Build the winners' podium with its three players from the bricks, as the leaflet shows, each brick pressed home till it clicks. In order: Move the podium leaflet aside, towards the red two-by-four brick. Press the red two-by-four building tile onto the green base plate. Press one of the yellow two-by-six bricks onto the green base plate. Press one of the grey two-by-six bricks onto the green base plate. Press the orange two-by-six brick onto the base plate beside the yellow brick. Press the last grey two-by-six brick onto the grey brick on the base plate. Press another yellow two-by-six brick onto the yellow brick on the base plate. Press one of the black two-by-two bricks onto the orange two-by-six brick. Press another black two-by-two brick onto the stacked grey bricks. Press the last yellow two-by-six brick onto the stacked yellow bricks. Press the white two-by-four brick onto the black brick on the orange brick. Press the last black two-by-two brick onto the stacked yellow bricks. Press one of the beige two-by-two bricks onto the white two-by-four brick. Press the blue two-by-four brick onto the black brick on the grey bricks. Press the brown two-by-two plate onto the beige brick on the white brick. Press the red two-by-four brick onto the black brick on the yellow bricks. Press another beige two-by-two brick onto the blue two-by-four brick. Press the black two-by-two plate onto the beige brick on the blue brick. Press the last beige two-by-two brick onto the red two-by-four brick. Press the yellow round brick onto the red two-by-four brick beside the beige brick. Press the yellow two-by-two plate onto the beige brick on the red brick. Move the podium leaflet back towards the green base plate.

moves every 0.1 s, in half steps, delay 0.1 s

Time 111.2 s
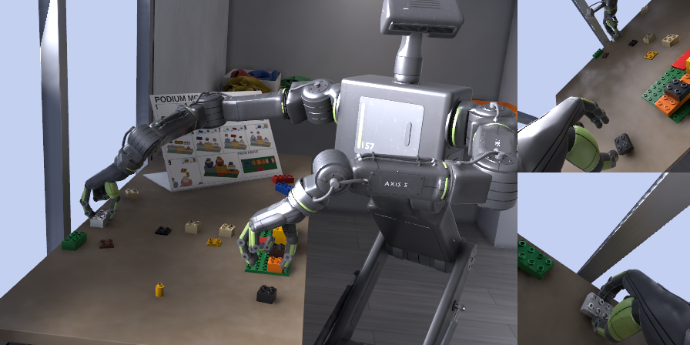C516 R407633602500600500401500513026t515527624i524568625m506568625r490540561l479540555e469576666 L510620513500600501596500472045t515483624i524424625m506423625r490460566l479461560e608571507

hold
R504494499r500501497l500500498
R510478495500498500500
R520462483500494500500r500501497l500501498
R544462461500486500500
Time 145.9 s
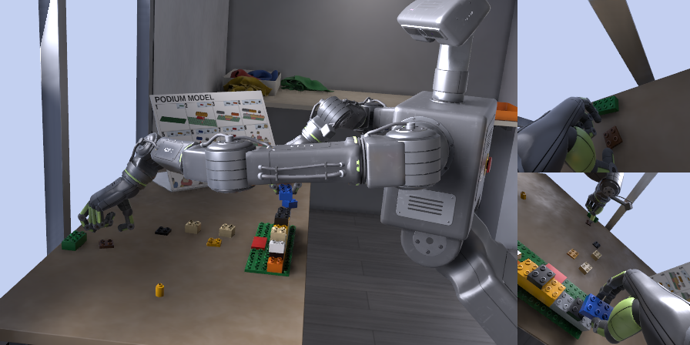C516 R520611604500600500400500507026t515525624i524566626m507566625r490543556l478542551e578576670 L420633566500600500596500529028t516483607i516423607m506456574r490460566l478461560e490573512

R502518473
R503514490
R503508499
R500504500
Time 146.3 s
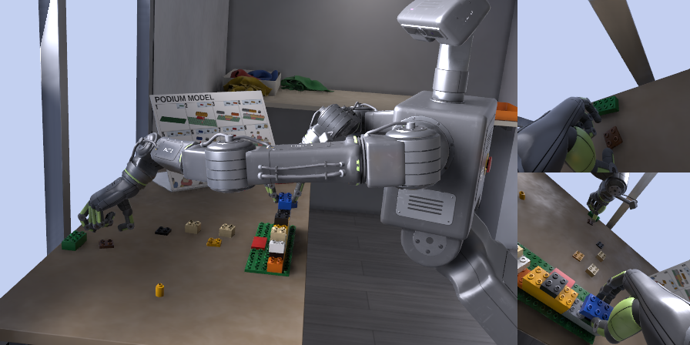C516 R520615600500600500400500510026t515525624i524566626m507566625r490543556l478542551e574578668 L420633566500600500596500529028t516483607i516423607m506456574r490460566l478461560e490573512

hold
R503498499500502500500
hold
hold
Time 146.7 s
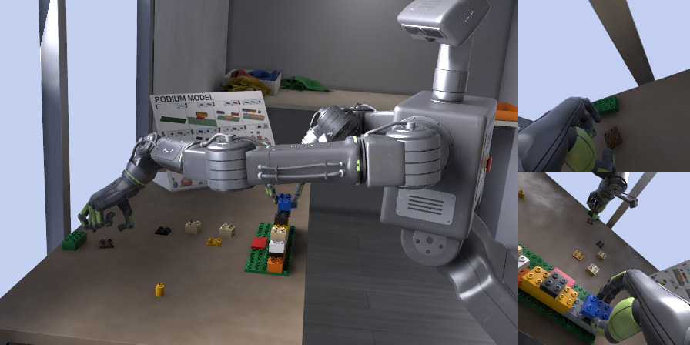C516 R520615600500600500401500511026t515525624i524566626m507566625r490543556l478542551e574579668 L420633566500600500596500529028t516483607i516423607m506456574r490460566l478461560e490573512

hold
hold
R502498501
R502500501
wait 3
R503500503497504503500
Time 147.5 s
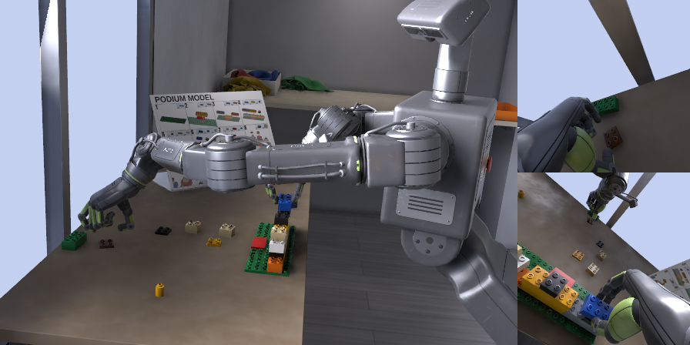C516 R520615600500600500401500511026t515525624i524566626m507566625r490543556l478542551e574579668 L420633566500600500596500529028t516483607i516423607m506456574r490460566l478461560e490573512

R503502505494508505500
R503506505
R502506501
R503506499
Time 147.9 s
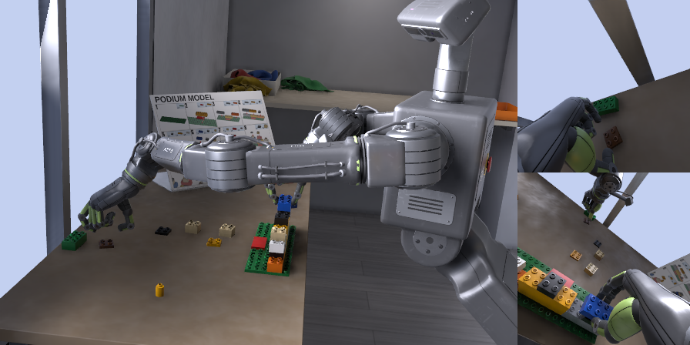C516 R521616601498600498401499514026t515525624i524566626m507566625r490543556l478542551e576580668 L420633566500600500596500529028t516483607i516423607m506456574r490460566l478461560e490573512

R503506499
R502504501500502500500
hold
hold
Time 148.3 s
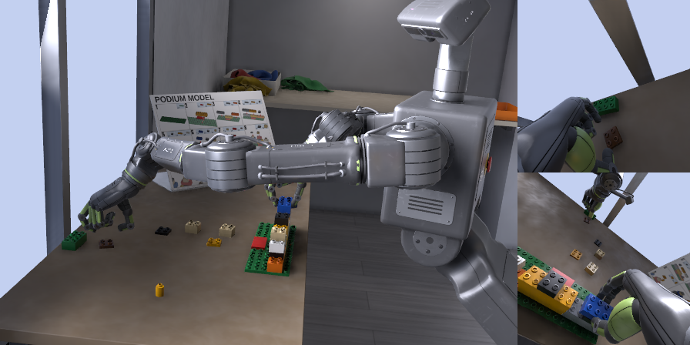C516 R520617601498600498401498515026t516525624i524566626m507566625r490543556l478542551e576581668 L420633566500600500596500529028t516483607i516423607m506456574r490460566l478461560e490573512

R503506499t502523493i497487496m499490496
R503512499t503525492i497486495
R503520499m499489496
R502526501
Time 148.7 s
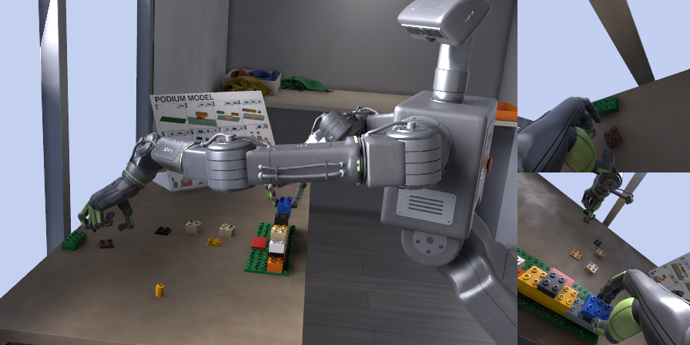C516 R520618601498600498401498515026t515525624i523565625m506566625r490543556l478542551e576582668 L420633566500600500596500529028t516483607i516423607m506456574r490460566l478461560e490573512

R504522501m500490496
R504520501501500498500t502526492i499488496m500490496
hold
hold
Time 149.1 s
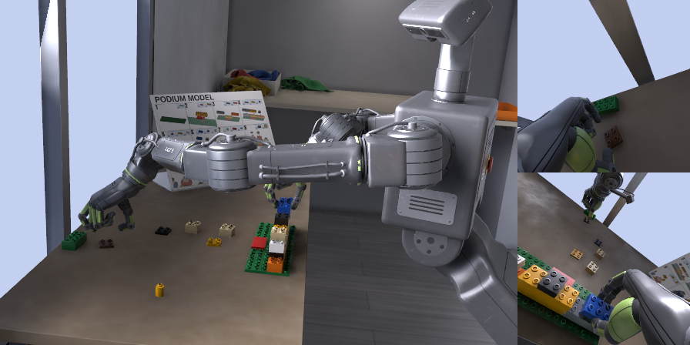C516 R520619601497600498401497515026t515524624i523565625m506565624r490543556l478542551e577582668 L420633566500600500596500529028t516483607i516423607m506456574r490460566l478461560e490573512

R504510501t502525493i499488497 L498514499t500496500i500504500
R504504501t502518495i499491498m500493498 L497530497t500497500i500502500m500500499
R504502501t500506499i500497499m500497499 L499536497i500503500m501500500
R504500499t500499500i500501500m500501500 L500528500t500498499i500502499m500500499
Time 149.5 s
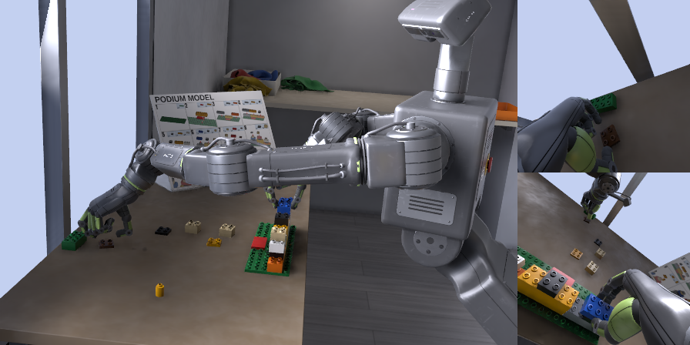C516 R520618601498600498401498515027t515524624i524565625m506566624r490543556l478542551e577582668 L419638565500600500596500529024t516480607i516426607m506456574r490460566l478461560e491575513

R504500499t500497500i500503500m500503500 L503518499t501494498i501506498m500500497r500500497l500500498
R504496501t500495500i499504500m500504500 L503508499t500501500i500501500m499500500r499500500l501500500
R501480509t500494500i499508500m500507500r500498503l500500503 L503502499t500498500i500503500m500500499r500500499l501500499
R499464523i500508500m500507500r500497504l500499503 L502500501t501498501i500503502m500500502r500500502l500500501
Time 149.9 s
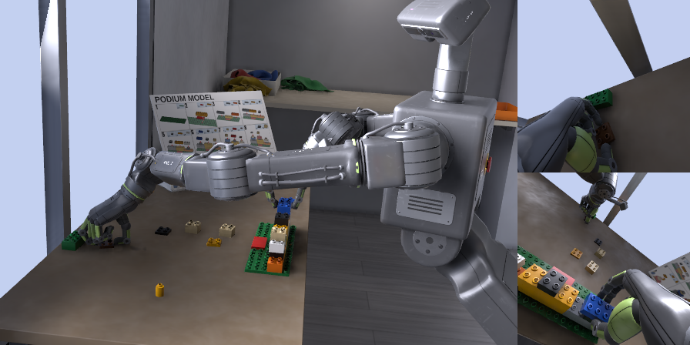C516 R520617602498600498401498515036t515519624i523571625m506571624r490543556l478542552e577581669 L419641565500600500596500529020t516478606i517429607m506456573r490460565l479461559e491577513

R496462553503500499500r500498507l501498506e540464532
R494472584m500503501r500500504l500499503 Lt501497500i500504501
R491482600503500499500r500500503l500500503 Lt500500499i500501500
R493496601r500500502l500500502 L503500499t500496499i501505498m500500498r500500498l501500499
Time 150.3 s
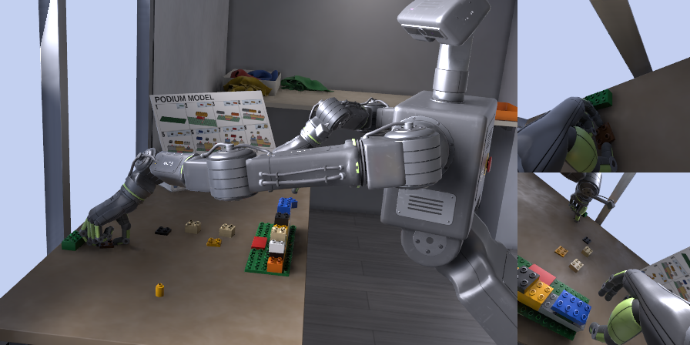C516 R519611618499600499401499515045t515517624i524576625m506577625r490541562l478540557e589574676 L419641566500600500596500529016t517476606i517432608m506456574r490460566l478461560e491577514

R493518580503500499500r500500502 Lt500492497i501508496m500500497r500500497l501500497
R497538556r500500502 Lt501490497i502509496m500500497
R498542527r500500502l501500501 Lt501489497i502510496m500500497r500500497l501500497
R499532510 L501498498m500500497r500500497l501500498
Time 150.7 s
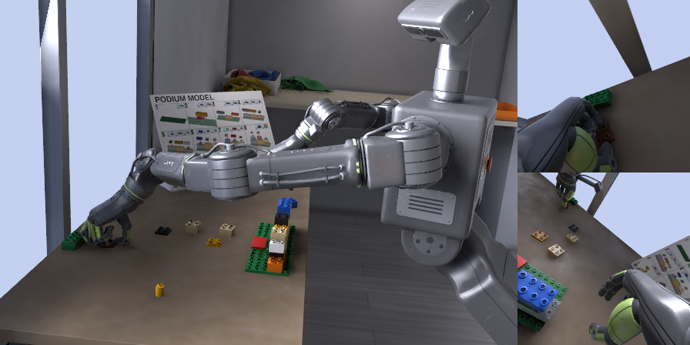C516 R518617631500600500401500515045t515516624i524576625m506577625r490541565l478540558e600576678 L419641566500600500596500529015t517475606i518433607m506456571r490460563l479461557e491577514

R500516500 L501492498m500500497l500500498
Rl500499501 L501484498500502500500m500500497r500500497l500500498
L501468498500508500500e496482486
L503456499500516500500m500500497r500499497l500499498e493472477
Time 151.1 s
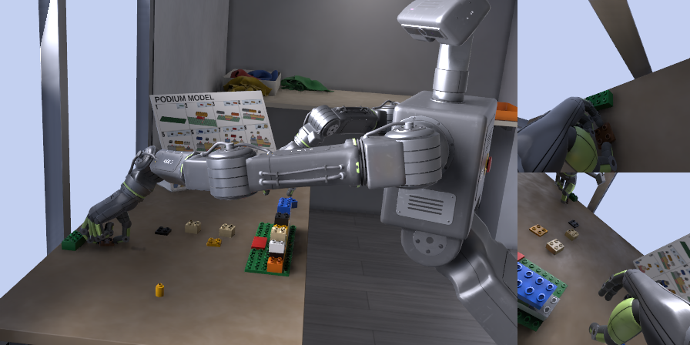C516 R518620631500600500401500515045t515516624i524576625m506577625r490541566l479539560e600577678 L419638566500600500596500526015t517475607i518433607m506456567r490460559l479461554e491575512

L503452499500532500500
L503454499500548500500m500500497l500499498
L501458496502556501500m500499498r499499498
L501460498502558501500
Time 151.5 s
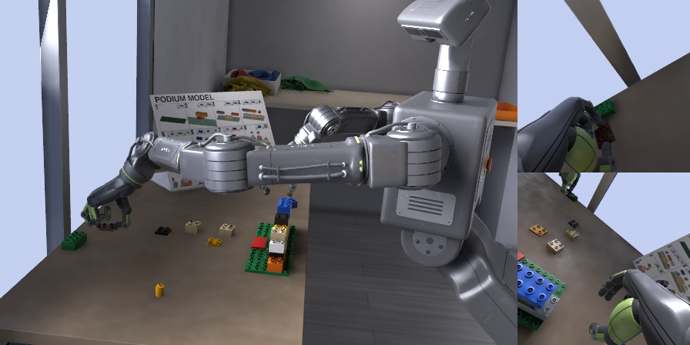C516 R518620631500600500401500515045t515516624i524576625m506577625r490541566l478539560e600577678 L419629566500600500600500495015t517475607i518433607m506456564r490459557l479459552e489571502

L501464498500558500500
L501466498500558500500m500499499r500498499l500499499
L501470498502552501500e501490477
L501474498501542503500
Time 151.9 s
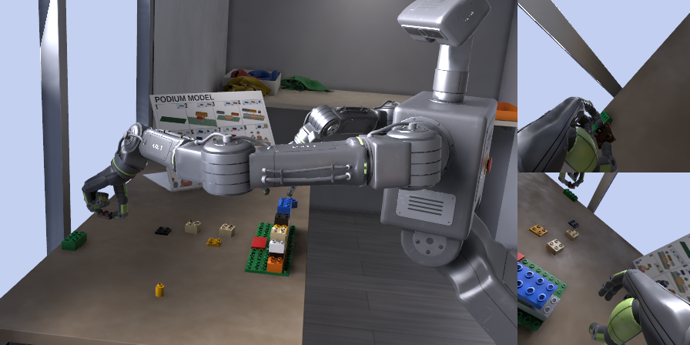C516 R518620631500600500401500515045t515516624i524576625m506577625r490541566l479539560e600577678 L419622566500600500589500455016t517475607i518433607m506455563r490457556l478458551e489569495

L503480499499532502500
L503486499500522500500
hold
hold
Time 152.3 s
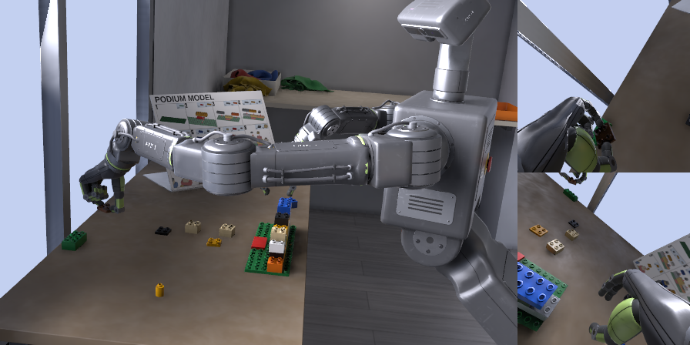C516 R518620631500600500401500515045t515516624i524576625m506577625r490541566l479539560e600577678 L419620565500600500581500441016t517475607i518433607m506455562r490457556l478458551e489568494

L502498501500502500500
hold
L503498499500500500500
hold
hold
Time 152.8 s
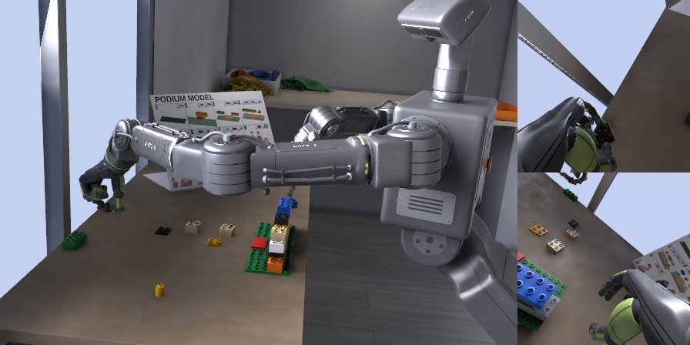C516 R518620631500600500401500515045t515516624i524576625m506577625r490541566l479539560e600577678 L419620565500600500580500440016t517475607i518433607m506455562r490457556l478458551e489568494

hold
hold
L502498501
hold
L502496501
L502496501
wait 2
R502494501 L503494499
R503486499e499484502 L503486499e499486502
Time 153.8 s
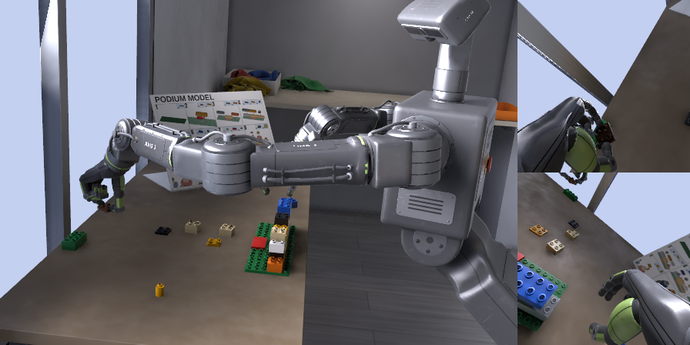C516 R518620631500600500401500515045t515516624i524576625m506577625r490541566l479539560e600577678 L419620566500600500580500440016t517475607i518433607m506455562r490457556l478458551e489568494

R501472498e497470501 L501472498e499472502
R501460498e498462499 L500458500e499464502
R500450500e498458499 L503450499e499458502
R503448499e500454500 L504448499e499456502
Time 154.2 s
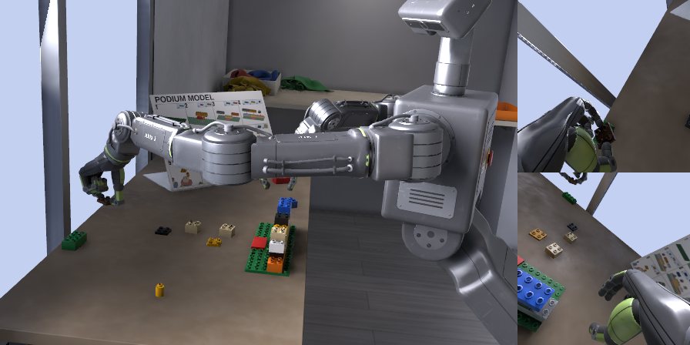C516 R518613631500600500401499515045t515516624i524576625m506577625r490541566l479539560e600569678 L419613566500600500580500440016t517475607i518433607m506455562r490457556l478458551e489561494

R503450499e500454500 L503450499e499456502
R503454499e500456500 L503454499e499456504
R502454501e498456499 L503454499e499456504
R502458501e498458499 L502456501e499458504
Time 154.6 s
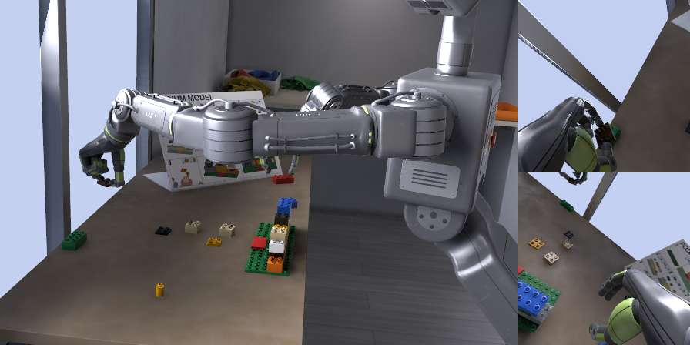C516 R518603631500600500401500515045t515516624i524576625m506577625r490541566l479539560e600559678 L419603566500600500580500440016t517475607i518433607m506455562r490457556l478458551e489551494

R503462499e500462500 L503462499e499464504
R503458499e498460499 L503458499e499462504
R501458498e498462499 L503458499e499462502
R501458498e498462499 L503458499e499462504
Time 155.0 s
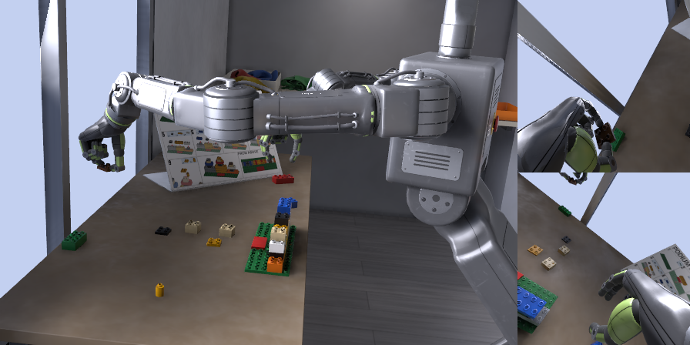C516 R518594631500600500401500515045t515516624i524576625m506577625r490541566l479539560e600550678 L419594566500600500580500440016t517475607i518433607m506455562r490457556l478458551e489542494

R503460499e498460499 L503458499e501460504
R502458501e500460500 L503456499e499460504
R502458501e500462500 L503460499e499462504
R503466499e500464500 L503466499e501464504
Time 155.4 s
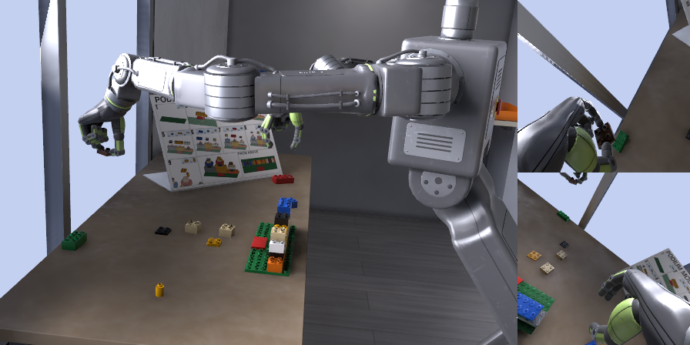C516 R518585631500600500401500515045t515516624i524576625m506577625r490541566l479539560e600542678 L419585566500600500580500440016t517475607i518433607m506455562r490457556l478458551e489534494

R503480499e501472498 L503478499e501474504
hold
hold
hold
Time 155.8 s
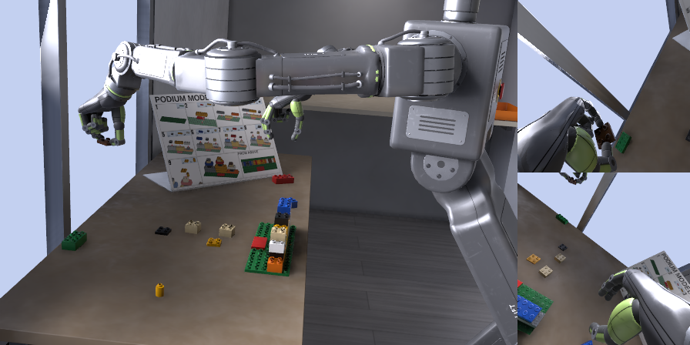C516 R518582631500600500401500515045t515516624i524576625m506577625r490541566l479539560e600538678 L419582566500600500580500440016t517475607i518433607m506455562r490457556l478458551e489530494

hold
hold
R502506520500506500500 L525504500500508500500
R506516542500516500500 L552514500500518500500
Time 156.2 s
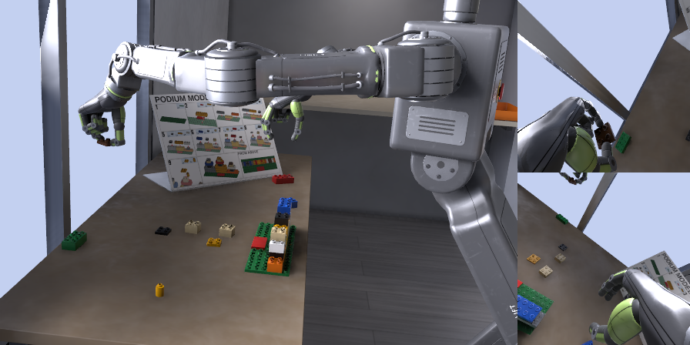C516 R518582631500600500401500515045t515516624i524576625m506577625r490541566l479539560e601538678 L420582566500600500580500440016t517475607i518433607m506455562r490457556l478458551e490531493

R509528564500524500500 L576522497500526500500t501489495i501509497
R511536579500530500500 L589524497500532500500
R511542590500532500500 L597526497500536500500e515512446
R510542593500534500500 L604530497500540500500e513508454
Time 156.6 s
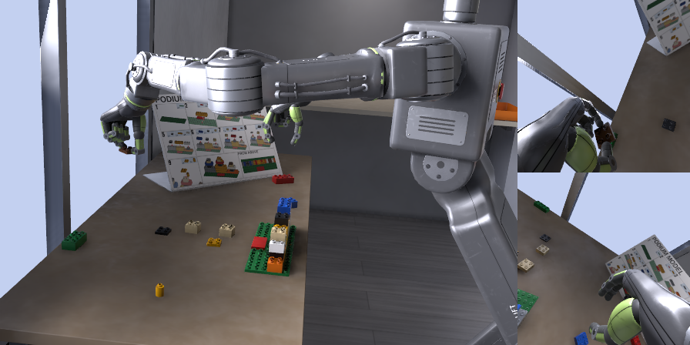C516 R519589646500600500406500534045t515516624i524576625m506577625r490541566l479539560e609540679 L436587566499600500566500425016t517474607i517432608m506455562r490457556l478458551e492534481

R510542593500534500500 L606532496501540498500
R510542593500534500500 L606530496501542498500
R511542592502534501500e513500500 L606528496501542498500
R511542592502534501500 L607530494500542500500
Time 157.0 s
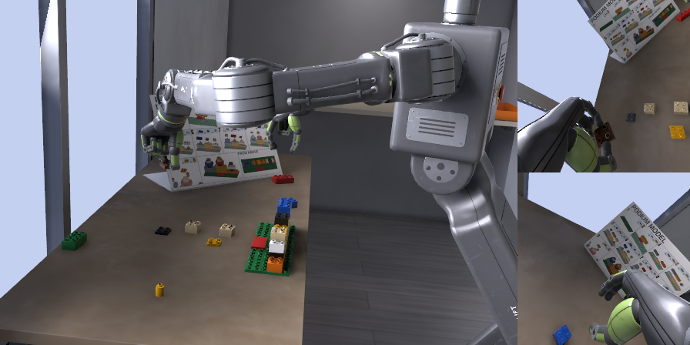C516 R521599667500600499417500556045t515516624i524576625m506577625r490541566l479539560e614541679 L458594565499600500541500409016t517474606i517432608m506455562r490457556l478458551e496536472

R510542593502534501500 L607530492500544500500
R513542592500534500500 L606528492501544498500
R511542592500534500500 L606526490499546497500
R511542592502534501500 L607528486498548499500e507508490
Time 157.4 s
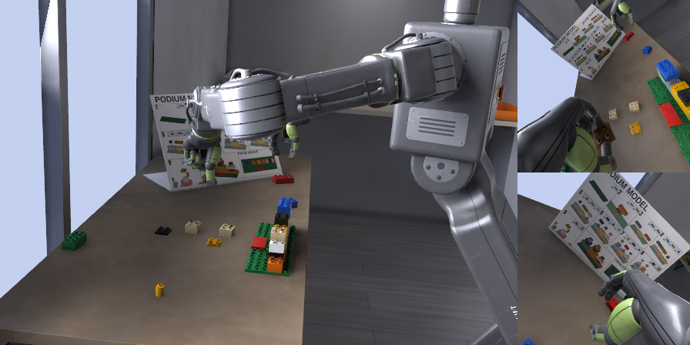C516 R524609687500600499434501575045t515516624i524576625m506577625r490541566l479539560e614543679 L481601564500600500510500400016t517474606i517432608m506455562r490457556l478458551e499539467

R509542591502534501500 L606526483500550500500e506508494
R509542589502534501500 L603520480500552500500e506510495
R509538578500528500500 L596516474501556498500i502511496e504506495
R507534563500524500500 L588510467501558498500e504504495
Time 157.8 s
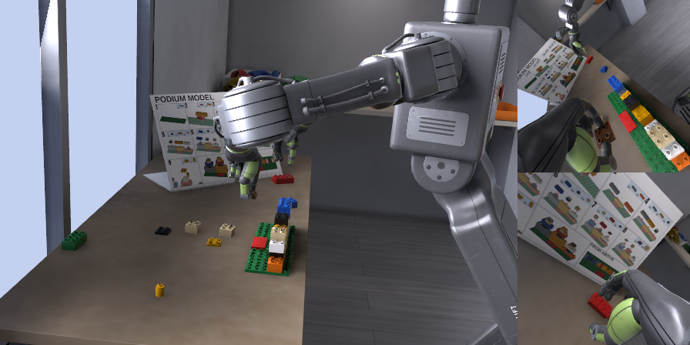C516 R526618707500600499454501589045t515516624i524576625m506577625r490541566l479539560e610547677 L504606561499600500472500404016t517474606i517432608m506455562r490457556l478458551e500541465

R504528539502516501500 L572506466500558500500
R504520520502508501500 L558502468500560500500
R504508508 L545504472498560499500
R502500501 L533506477498560499500
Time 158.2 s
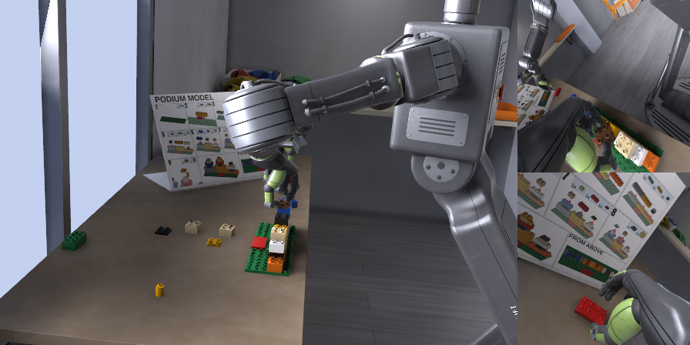C516 R527624715500600499464501593045t515516624i524577625m506577625r490541566l479539560e607549676 L518607554499600500433500426016t517474606i518432609m506455562r490457556l478458551e500542466

L518508485500558500500
L507508492500558500500
L495512496500560500500
L485514501500558500500e479504560
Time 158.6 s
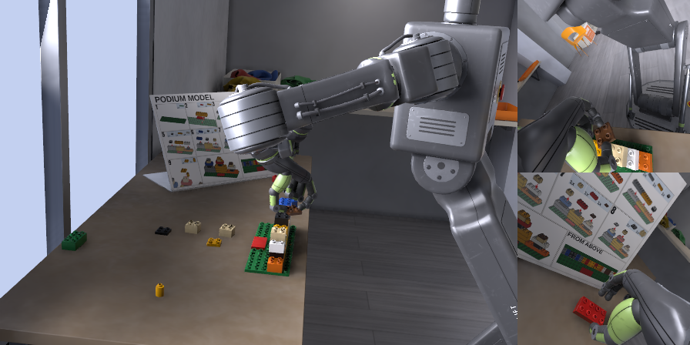C516 R527624715500600499463500593045t515516624i524576625m506577625r490541566l479539560e607549676 L521610552499600500408500461016t517474606i518432609m506455562r490457556l478458551e497545474

L480514504500554500500
L480514504500550500500
R501496498 L487516502500540500500
L492516499499528502500
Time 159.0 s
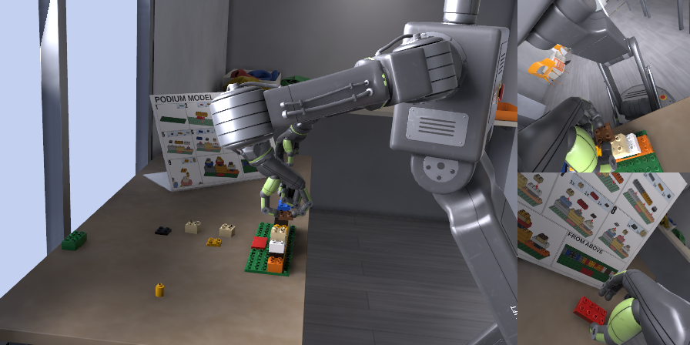C516 R527624715500600499463500593045t515516624i524576625m506577625r490541566l479539560e607549676 L517613553500600501400500499016t517474606i518432609m506455562r490457556l478458551e494546485

L494514498499516502500
L497510497499508502500
L501506498
L501502498500502500500
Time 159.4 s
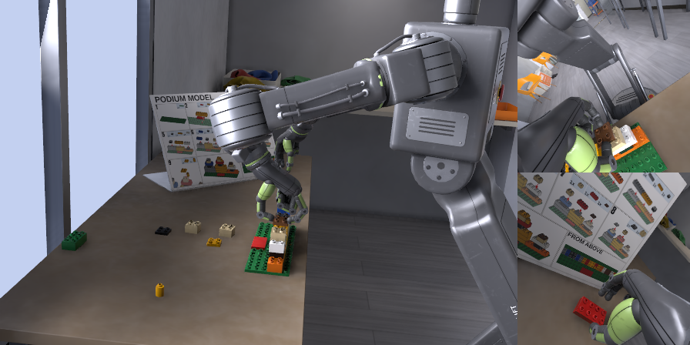C516 R527624715500600499463500593045t515516624i524576625m506577625r490541566l479539560e607549676 L516616553500600500401500510016t517474606i518432609m506455562r490457556l478458551e493547488

hold
L501498498
hold
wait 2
Lt500490496i501511494
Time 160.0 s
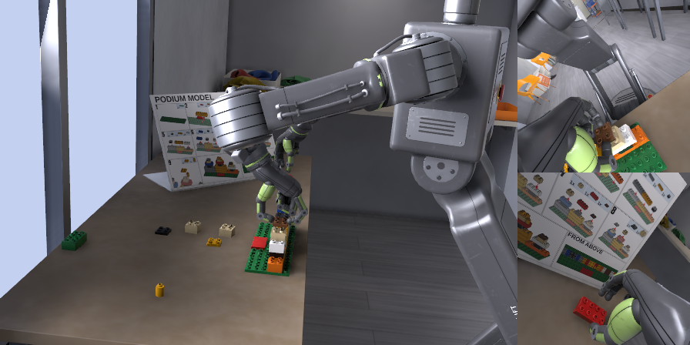C516 R527624715500600499463500593045t515516624i524576625m506577625r490541566l479539560e607549676 L516616553500600500401500511016t517474606i518432609m506455562r490457556l478458551e493547488

L499498496
R501496496
hold
hold
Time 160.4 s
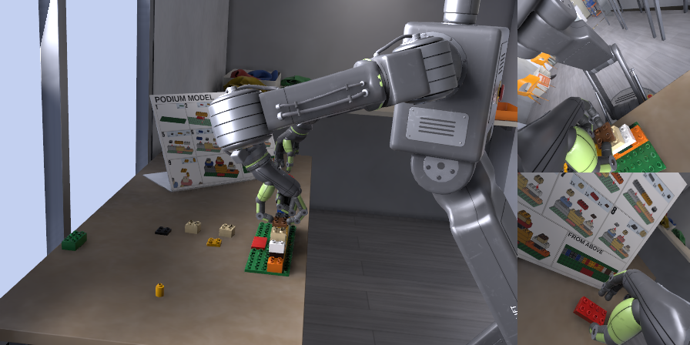C516 R527624715500600499463500593045t515516624i524576625m506577625r490541566l479539560e607549676 L516616553500600500401500511016t517474607i517432608m506455562r490457556l478458551e493547488

hold
L499504497487504502500
L499508497475506505500
L500508500480506504500
L501506498
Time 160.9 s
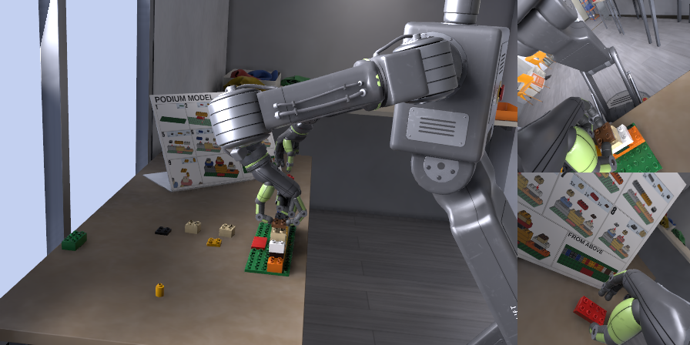C516 R527624715500600499463500593045t515516624i524576625m506577625r490541566l479539560e607549676 L515617552498599489401499514016t517474607i517432608m506455562r490457556l478458551e493548495

L501506496
L501506496
L501506498
L501506498
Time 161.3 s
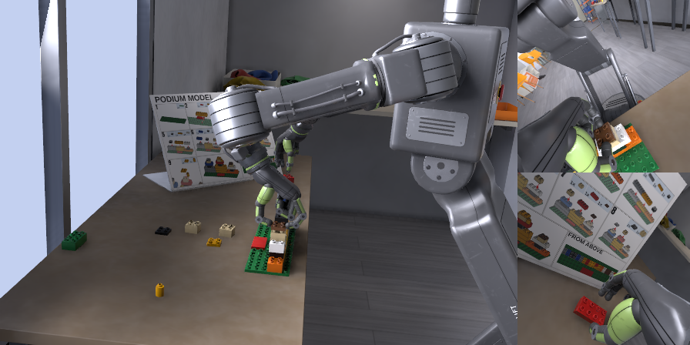C516 R527624715500600500463500593045t515516624i524576625m506577625r490541566l479539560e607549676 L515619552497599488401499514016t517474607i517432608m506455562r490457556l478458551e493548495

hold
hold
L501500498
L500498500
hold
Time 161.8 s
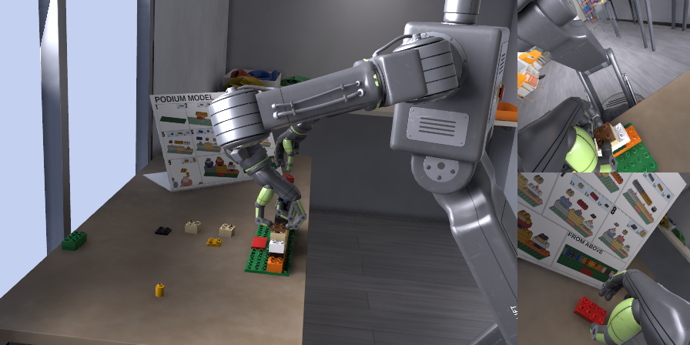C516 R527624715500600499463500593045t515516624i524576625m506577625r490541566l479539560e607549676 L515619552497599488401499514016t517474606i517432608m506455562r490457556l478458551e493548495

L502500501
L503502499
hold
hold
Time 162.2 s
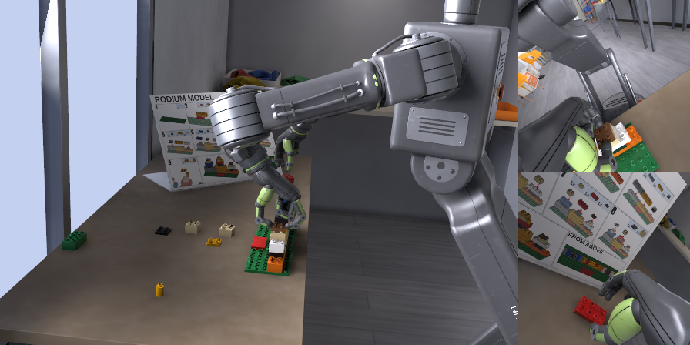C516 R527624715500600499463500593045t515516624i524576625m506577625r490541566l479539560e607549676 L515619553497599488401499514016t517474607i517432607m506455562r490457556l478458551e493549496

L501500498t500495498i501506498
L501498498t501500500i500501500
L501496498t500502500i500498500
L501494496t499505500i499496500
L501488496t498506501i499494500m500501503r500501502l500501501
L501482496503500499500t499504500m500502507r500504503l501503503e497488497
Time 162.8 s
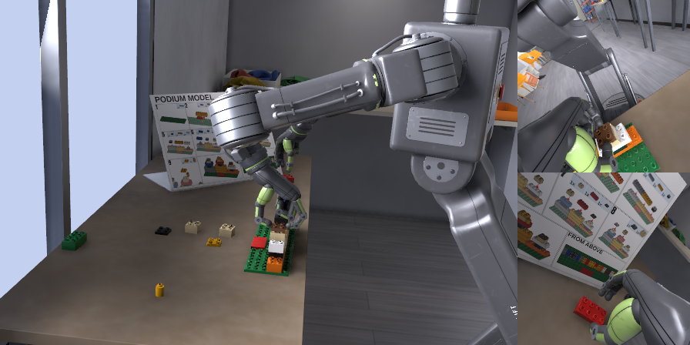C516 R527624715500600499463500593045t515516624i524576625m506577625r490541566l479539560e607549676 L515619552497599488401499514021t517478607i517430608m506455562r490457556l478458551e493548495

L498478493513500498500m500502507r500501505l501502505e498484472
L497480491524502497500t501494499i501505500m500501509r500501509l501501508
L499486491520502496500t501495500i501505500m500500506
L500492494i501505500
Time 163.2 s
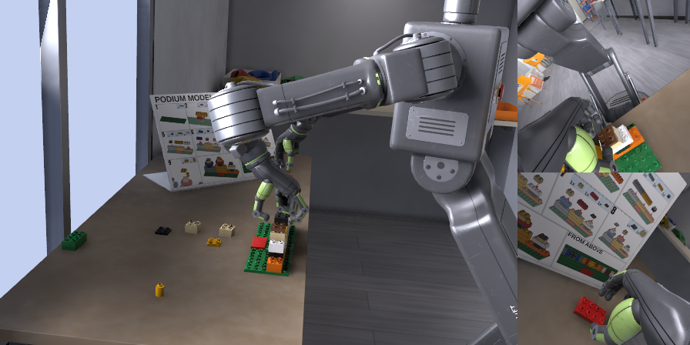C516 R527624715500600499463500593045t515516624i524576625m506577625r490541566l479539560e607549676 L515615552499600499401499515020t517478606i517429608m506457572r490459563l479461558e493546489

Lt500498500i500505500l500500501
L502500501i500505500
L502504501t500498500i500505500
L501504498t500497500i500505500
